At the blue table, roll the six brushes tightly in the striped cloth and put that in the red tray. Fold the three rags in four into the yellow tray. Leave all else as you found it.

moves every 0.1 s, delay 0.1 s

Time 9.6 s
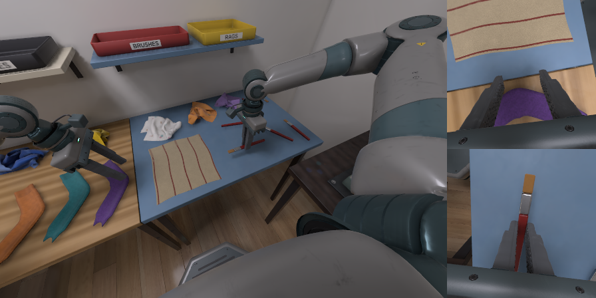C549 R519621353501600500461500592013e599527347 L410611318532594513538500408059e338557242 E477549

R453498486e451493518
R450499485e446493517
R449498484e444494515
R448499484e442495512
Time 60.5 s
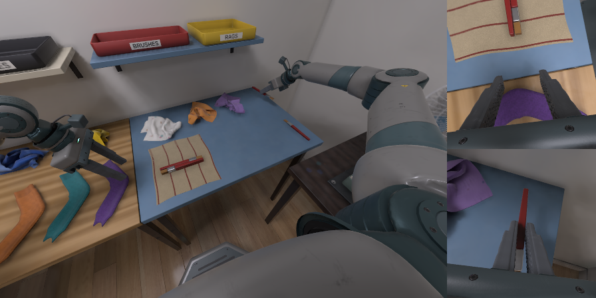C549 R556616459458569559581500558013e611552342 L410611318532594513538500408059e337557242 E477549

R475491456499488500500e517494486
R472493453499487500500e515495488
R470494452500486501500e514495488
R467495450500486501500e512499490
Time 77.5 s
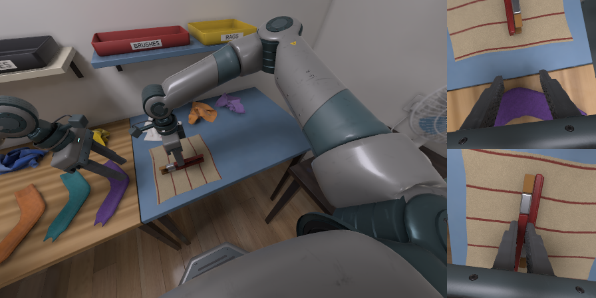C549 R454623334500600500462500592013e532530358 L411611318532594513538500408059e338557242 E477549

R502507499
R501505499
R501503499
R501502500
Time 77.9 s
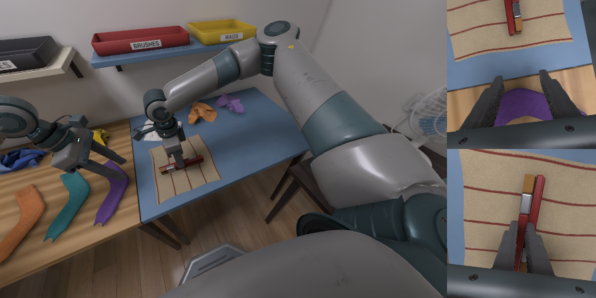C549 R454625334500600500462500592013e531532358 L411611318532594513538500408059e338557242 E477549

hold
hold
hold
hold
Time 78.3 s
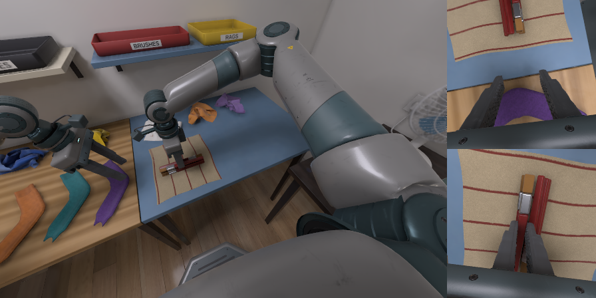C549 R454626334500600500462500592013e531532358 L411611318532594513538500408059e338557242 E477549

hold
hold
hold
R501498499
R501497499501500500510
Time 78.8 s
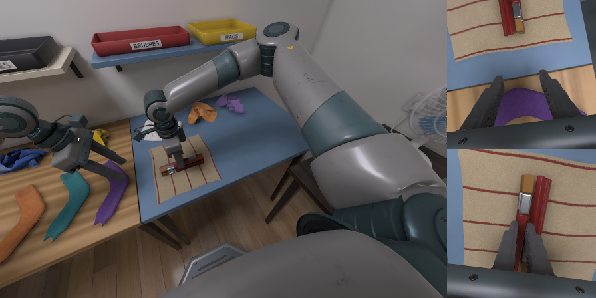C549 R454626334500600500462500592013e531532358 L411611318532594513538500408059e338557242 E477549

R501497499501500500509
hold
hold
R501499500
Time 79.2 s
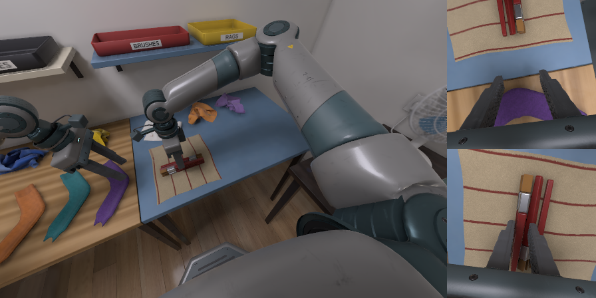C549 R454625334500600501462499592022e531532358 L411611318532594513538500408059e338557242 E477549

hold
R501498500
hold
R501497499500500500504
R501494499
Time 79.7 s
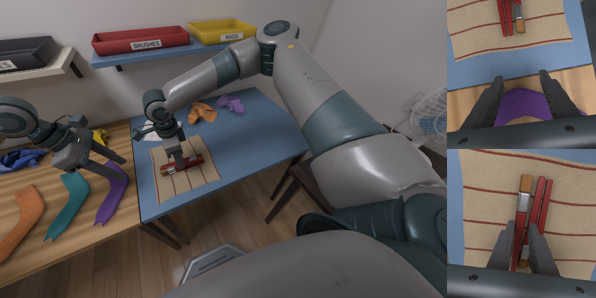C549 R454625334500600501462500592022e531532358 L411611318532594513538500408059e338557242 E477549

R501490499500500500509
R503485501
R506481502500500500510
R510480503e511487499
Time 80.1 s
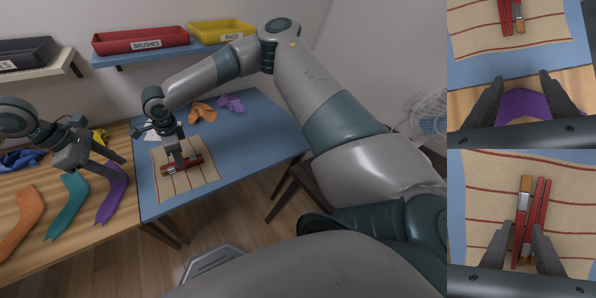C549 R454622334500600500462500592034e531530358 L411611318532594513538500408059e338557242 E477549

R512482503500500500506
R511486503
R509490503
R505494502
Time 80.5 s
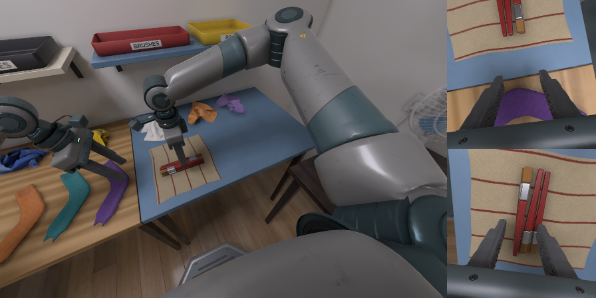C549 R457616336500600500462500592050e536526357 L411611318532594513538500408059e338557242 E477549

hold
hold
R502499499
hold
R501500499500500500495
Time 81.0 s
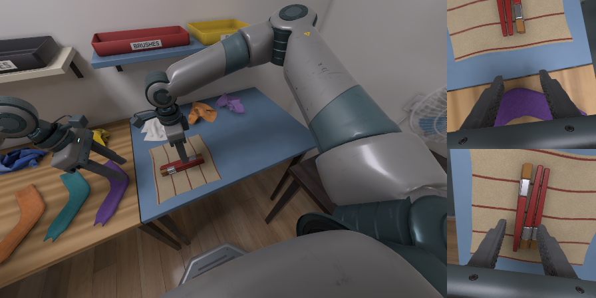C549 R458614336500600500462500592050e537525357 L411611318532594513538500408059e338557242 E477549

R499504498
R496510496500500500495
R494515495
R492517494500501500495
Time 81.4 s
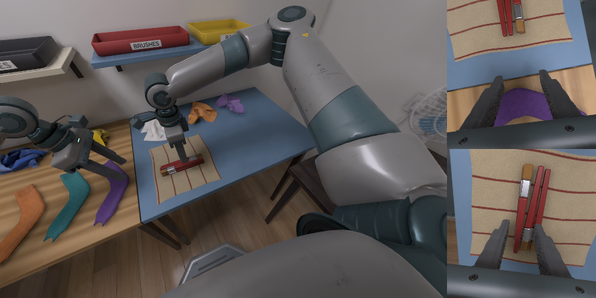C549 R458616336500600500462500592040e536526357 L411611318532594513538500408059e338557242 E477549

R493517495
R495516496500500501495
R498513497500500501500
R500511498500500501495
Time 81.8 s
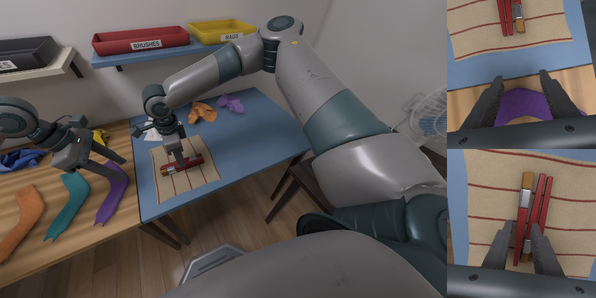C549 R455622334501600500463500593030e532530358 L411611318532594513538500408059e338557242 E477549

R501509499
R501508500e497504500
R501506500
R501504500
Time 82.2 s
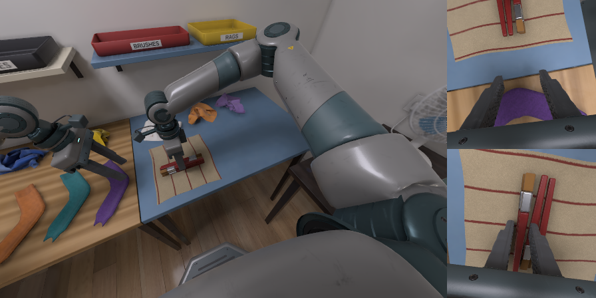C549 R455626334500600500463500593025e531533358 L411611318532594513538500408059e338557242 E477549

R501502499
hold
hold
hold
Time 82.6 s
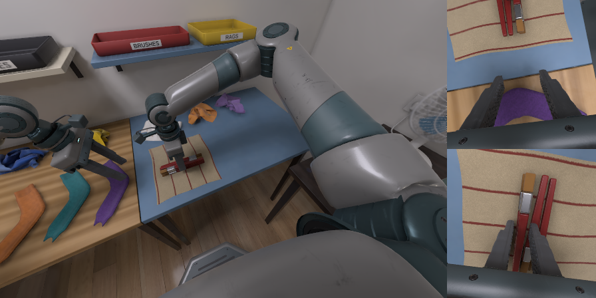C549 R455628334500600500463500593025e531533358 L411611318532594513538500408059e338557242 E477549

hold
hold
R503500500
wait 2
R501499500
hold
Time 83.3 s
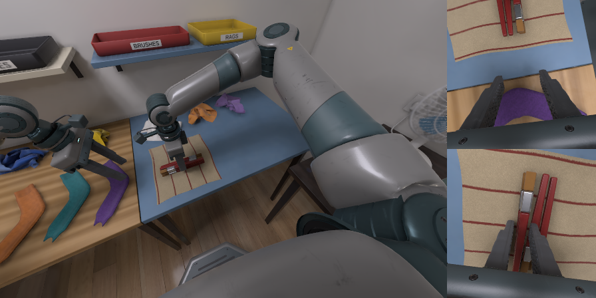C549 R455628334500600500463500593025e531533358 L411611318532594513538500408059e338557242 E477549

hold
R501499499500500500496
hold
R501499500500500500496
hold
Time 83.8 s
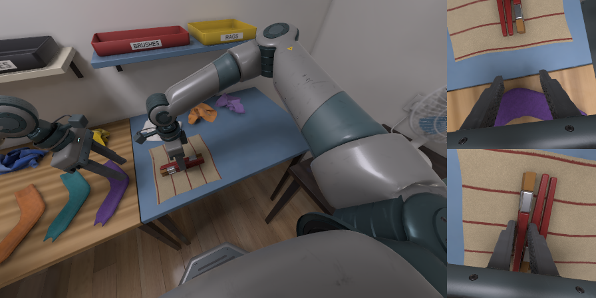C549 R455628334500600500463500593017e531533358 L411611318532594513538500408059e338557242 E477549

R501499500500500500496
hold
R502499499500500500496
hold
hold
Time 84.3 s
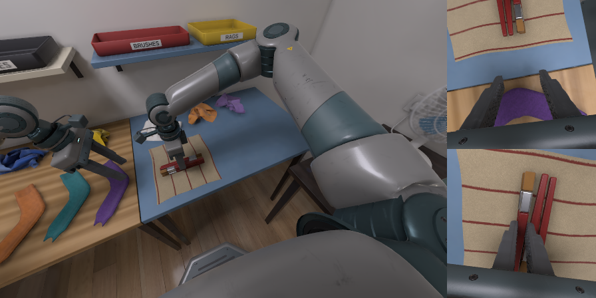C549 R455628334500600500463500593014e531533358 L411611318532594513538500408059e338557242 E477549

hold
R501497500
R500494500
R500492500
R500493501
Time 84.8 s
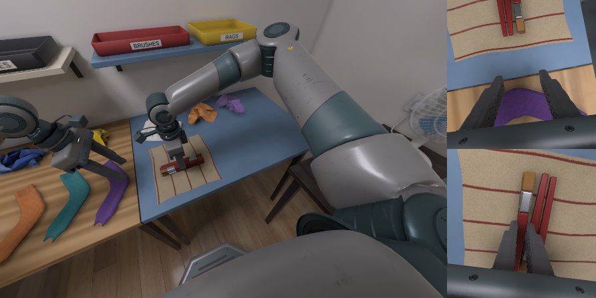C549 R455627334500600500463500593013e531533358 L411611318532594513538500408059e338557242 E477549

R499495504
R497497509500499500500
R495499514
R494500517
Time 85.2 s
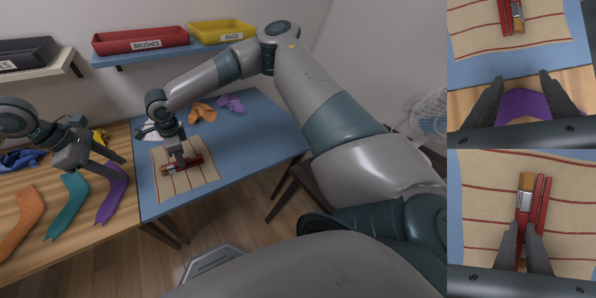C549 R454625336500600500462500593013e531532358 L411611318532594513538500408059e338557242 E477549

R494499517501499500500
R495499514
R497500509
R499502504
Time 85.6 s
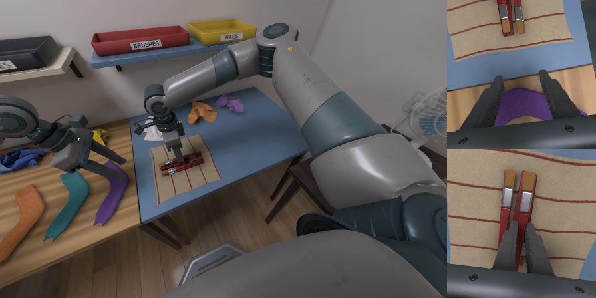C549 R452625341500600500461500592013e531533358 L411611318532594513538500408059e338557242 E477549

R501504502
R501505501
R501505501
R501504500
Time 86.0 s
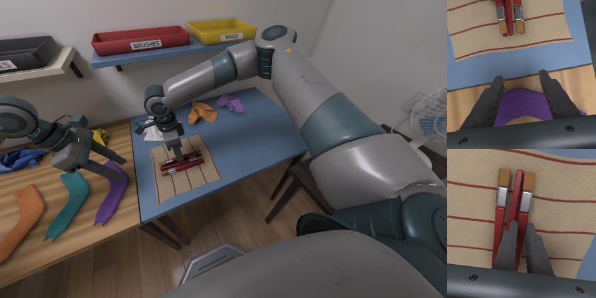C549 R451627343500600501461500592013e530534358 L411611318532594513538500408059e338557242 E477549

hold
hold
hold
hold
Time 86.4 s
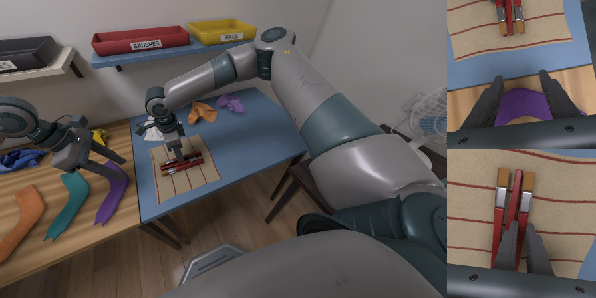C549 R451628343500600501461500592013e530535358 L411611318532594513538500408059e338557242 E477549

hold
R501500500500500500511
hold
hold
R501500499
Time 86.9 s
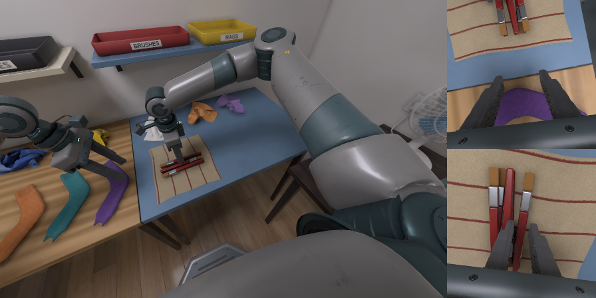C549 R451628343500600500461500592024e530535358 L411611318532594513538500408059e338557242 E477549

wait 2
R502497498500500501514
R503494497500500501531
R505491496e502493499
R505491494500501500514
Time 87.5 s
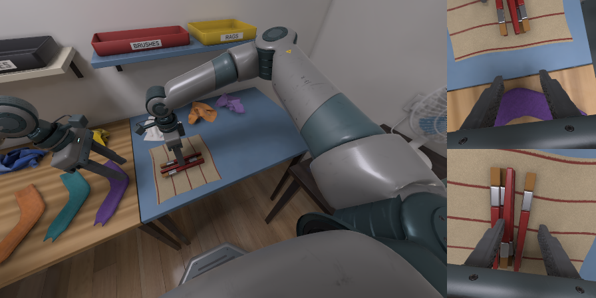C549 R452627343500600500461500592055e531535358 L411611318532594513538500408059e338557242 E477549

R505494492
R504498491500501500507
R504501491500500500500
R504503492
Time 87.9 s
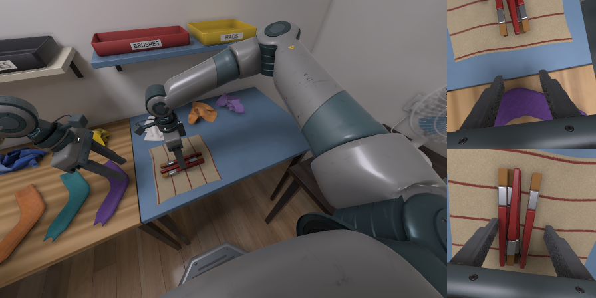C549 R453625340500600500462500593076e532532358 L411611318532594513538500408059e338557242 E477549

R503504495
R502506498
R501507499
R501509499
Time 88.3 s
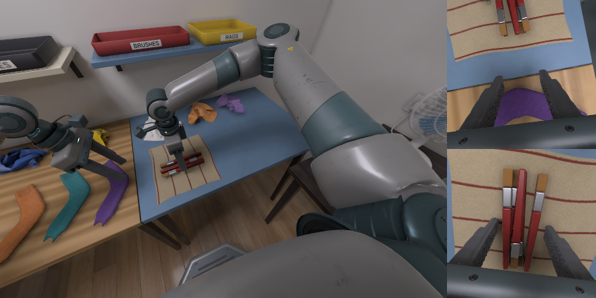C549 R454627338500600500462500592076e531533358 L411611318532594513538500408059e338557242 E477549

R501509500
R502509500
R502508500
R501507499
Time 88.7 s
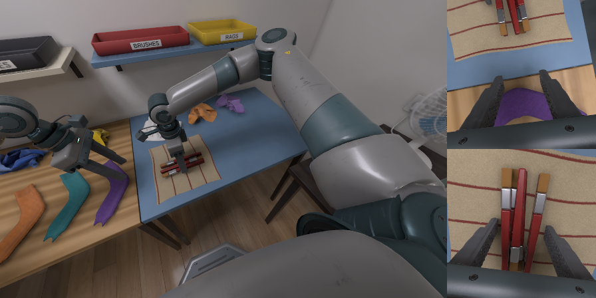C549 R454631338500600500462500592076e531535358 L411611318532594513538500408059e338557242 E477549

hold
hold
R501499500
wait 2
R501499500500500500497
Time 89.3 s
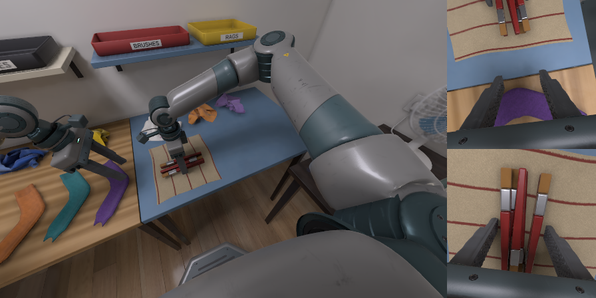C549 R454632338500600500462500592076e531537359 L411611318532594513538500408059e338557242 E477549

R501499499500500500496
R501499499500500500497
hold
R501499500500500500497
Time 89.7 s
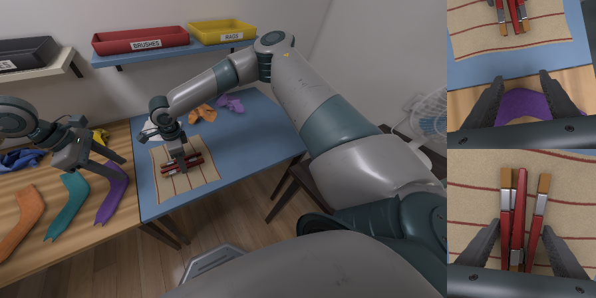C549 R454632338500600500462500592070e531537359 L411611318532594513538500408059e338557242 E477549

hold
R501499500500500500497
hold
R501499499500500500497
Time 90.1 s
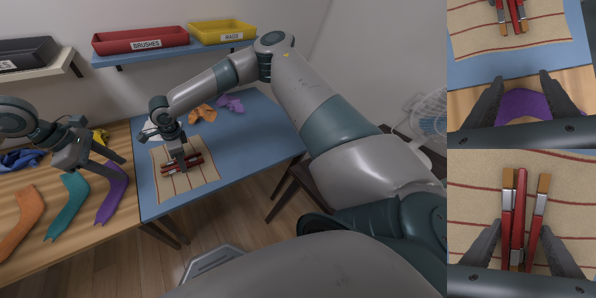C549 R454632339500600500462500592064e531537359 L411611318532594513538500408059e338557242 E477549

hold
R501499499500500501497
hold
R502500500500500500497
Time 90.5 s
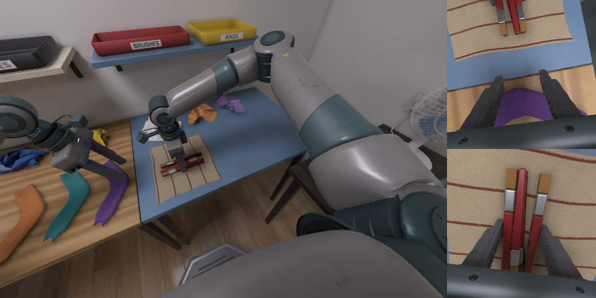C549 R453632338500600500462500592058e531537359 L411611318532594513538500408059e338557242 E477549

hold
R501499499500500500497
R501499499
R501499499500500500497
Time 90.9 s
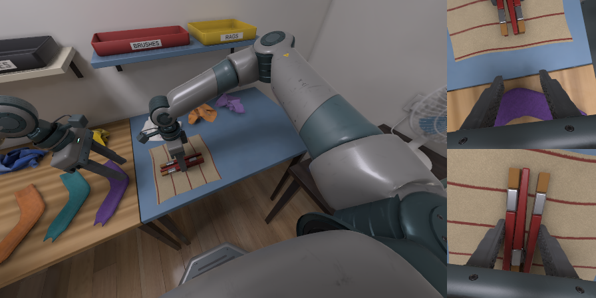C549 R454632338500600500462500592052e531537359 L411611318532594513538500408059e338557242 E477549

hold
R501499500500500500497
hold
R501499500500500500497
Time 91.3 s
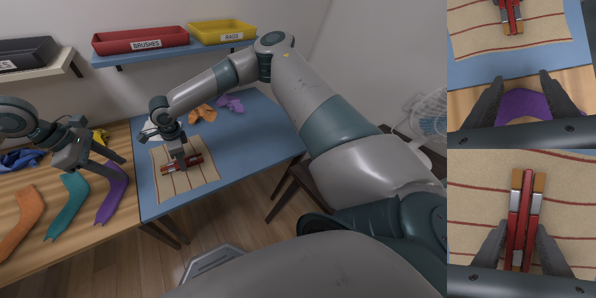C549 R454632338500600500462500592046e531537359 L411611318532594513538500408059e338557242 E477549

hold
R501499499500500500497
hold
hold
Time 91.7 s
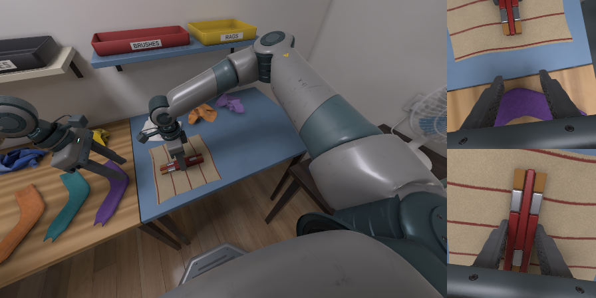C549 R454632339501600500462500592043e531537359 L411611318532594513538500408059e338557242 E477549

hold
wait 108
R501499500500500501514
hold
hold
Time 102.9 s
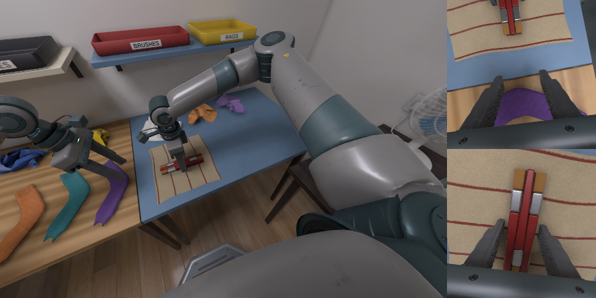C549 R454632339500600500462500592056e531537359 L411611318532594513538500408059e338557242 E477549

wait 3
R501498499 L501498499
R501494499e497493499 L501493499e501495501
R501486499e497485499 L501486499e501488502
R501478499e498479499 L501477500e501480502
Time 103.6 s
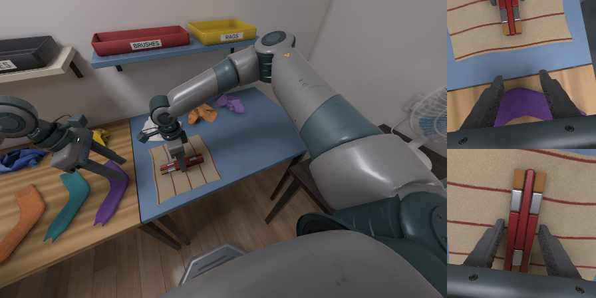C549 R454632338500600500462500592056e531537359 L411611318532594513538500408059e338557242 E477549

R502473499e500478500 L501472499e501478502
R502470500e500476500 L502470500e501475502
R501470500e499475500 L502471500e501474502
R501472500e498474500 L502472500e501473502
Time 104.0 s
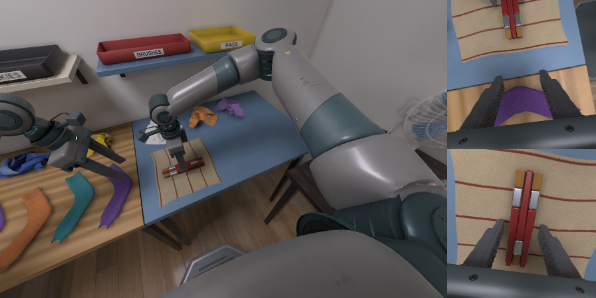C549 R454631338500600500462500592056e531535359 L411610318532594513538500408059e338557242 E477549

R501473499e498475500 L501472499e500474501
R501473499e498475500 L501472499e500474501
R501472499e498475500 L501472499e500474501
R501473499e498475500 L501473499e501474502
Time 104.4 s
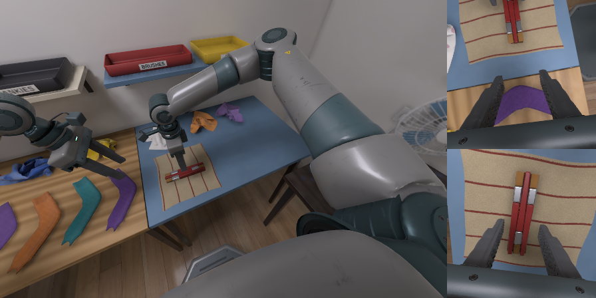C549 R454631338500600500462500592056e531535358 L411610318532594513538500408059e338557242 E477549

R502474500e498476500 L501474499e501475502
R502479500e498479500 L501479500e501477501
R501486500 L502486500e501485502
R501494499
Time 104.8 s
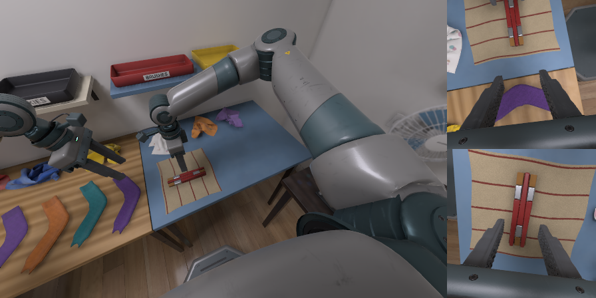C549 R454631339500600500462500592056e531536358 L411610318532594513538500408059e338557242 E477549

hold
hold
L501498499
hold
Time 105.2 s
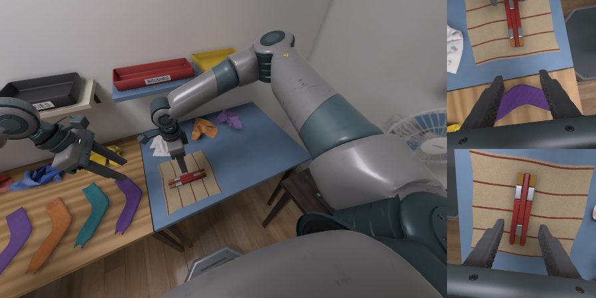C549 R454633338500600500462500592056e531537358 L411612318532594513538500408059e338558242 E477549

hold
R508502496501500500497 L509507497499500503500
R515507493501500500495 L518517495498500505494
R522511489500500500500 L527526492497500508500
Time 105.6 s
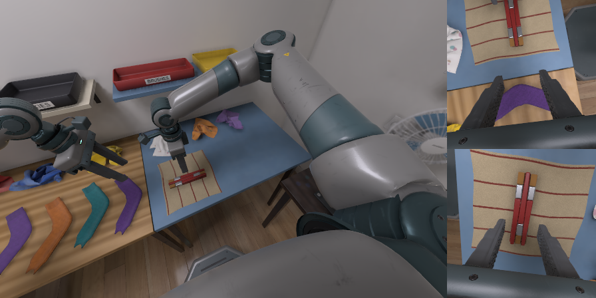C549 R455634338500600500462500592051e531537359 L412613317530595513539500408057e339558242 E477549

R526513487500500500496 L533530491496500509496
R530514485 L536534489496500510500
R531515484500500500496 L538537488495500511496
R532517484 L539539488495500512500e528515550
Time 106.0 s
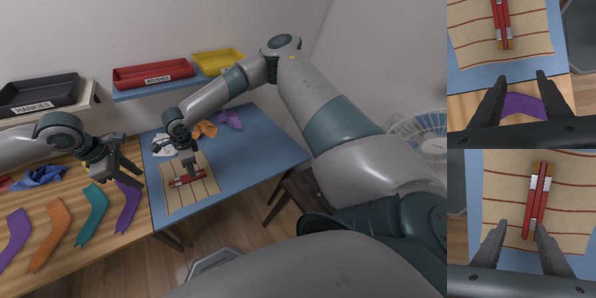C549 R464639333500600501462499592043e536539360 L423625314519598508539500408045e343562254 E477549

R531518484 L538540488495500511496e534516551
R529518485 L536539489496500510500
R526517486500500500496 L532537491497500509500
R521518488 L527534492498500507500
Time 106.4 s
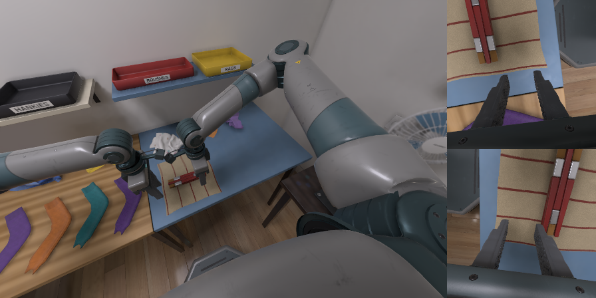C549 R474645328500600501462499592039e543542361 L436639310506600502539500408041e354567271 E477549

R515518490 L520531494498500505500
R510518493 L514528496
R506519494 L510525498
R504519495 L507523498
